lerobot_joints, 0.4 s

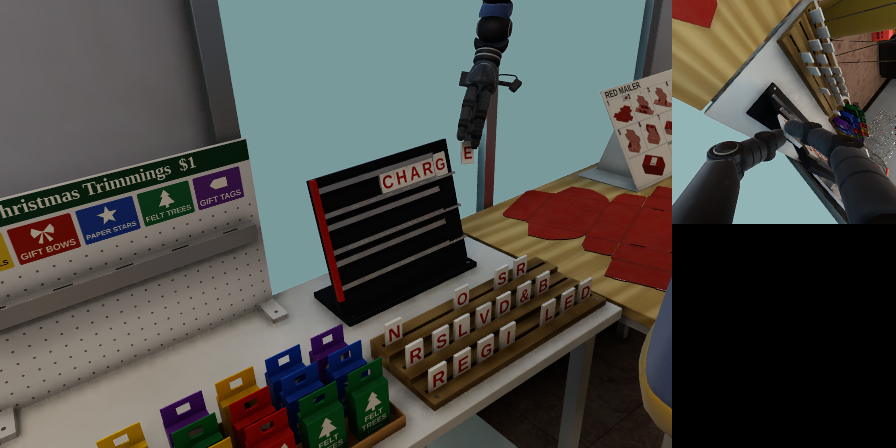R joints 100 61 -115 81 -70 40 -10, 753 -488 253, -14 54 -83, -49 70 53, 22, tips 0 -8 176, 15 10 176, -15 62 178. Torso joints 850. Camera 78 490 627, 69 -58 -43, -67 -74 -9
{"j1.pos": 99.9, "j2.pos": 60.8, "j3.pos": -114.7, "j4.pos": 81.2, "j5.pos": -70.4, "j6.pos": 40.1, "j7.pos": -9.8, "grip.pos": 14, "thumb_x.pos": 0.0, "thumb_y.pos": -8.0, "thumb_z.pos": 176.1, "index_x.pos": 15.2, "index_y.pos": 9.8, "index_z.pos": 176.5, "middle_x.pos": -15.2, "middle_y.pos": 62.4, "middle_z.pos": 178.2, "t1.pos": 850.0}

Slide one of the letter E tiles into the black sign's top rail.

{"j1.pos": 99.7, "j2.pos": 60.6, "j3.pos": -114.6, "j4.pos": 81.1, "j5.pos": -70.2, "j6.pos": 40.0, "j7.pos": -9.5, "grip.pos": 4, "thumb_x.pos": 0.0, "thumb_y.pos": -1.6, "thumb_z.pos": 173.3, "index_x.pos": 15.2, "index_y.pos": -4.4, "index_z.pos": 170.1, "middle_x.pos": -15.2, "middle_y.pos": 62.5, "middle_z.pos": 178.1, "t1.pos": 850.0}
